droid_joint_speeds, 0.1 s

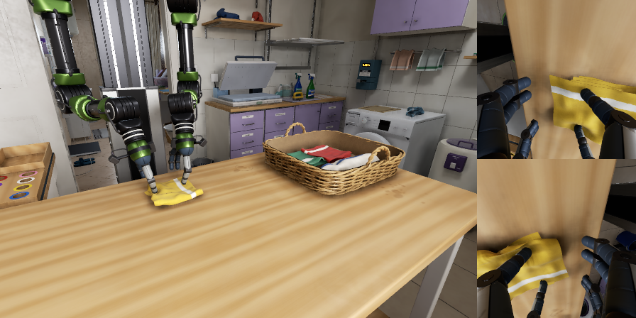R joints -20 -7 103 -2 -66 -155, 423 -61 907, -20 19 -96, -98 0 20, 77, tips 0 -48 145, 12 47 147, -12 47 147. L joints -25 -6 103 -6 -67 -150, 414 41 907, -19 -16 -97, 98 0 -20, 76, tips 0 46 145, 12 -47 146, -12 -47 146. Torso joints 773. Base. Camera 1187 -195 1263, -79 49 -36, 53 85 0

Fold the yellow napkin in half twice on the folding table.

[-0.05, -0.13, 0.12, -0.03, 0.01, 0.06, 0.38, 0.000, 0.000, 0.000, 0.000, 0.000, 0.000, 0.000, 0.000, 0.000, -0.06, -0.11, 0.13, -0.03, -0.02, 0.06, 0.37, 0.000, 0.000, 0.000, 0.000, 0.000, 0.000, 0.000, 0.000, 0.000, 0.000, 0.000, 0.000, 0.00]
